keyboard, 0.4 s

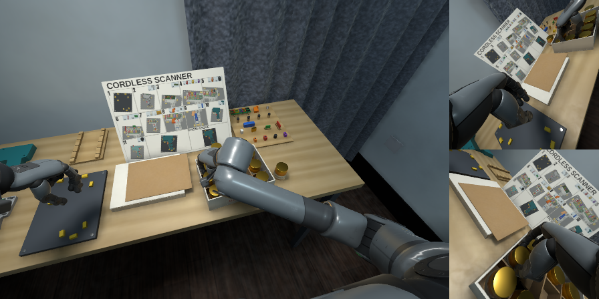R -48 547 384, 0 100 1, -58 -1 81, 22, tips 16 19 123, 26 70 124, 6 45 64, -14 43 56. L -390 447 258, 0 100 -2, -29 -2 -96, 20, tips 16 -29 123, 25 -65 125, 6 -65 125, -13 -40 67. Base. Camera 611, 0 74 67, 100 0 0

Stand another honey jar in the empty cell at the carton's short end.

R> r11 s1 z7 thumb 1 -7 0 index 1 6 0 middle 0 0 2 ring 0 -1 2 L> x1
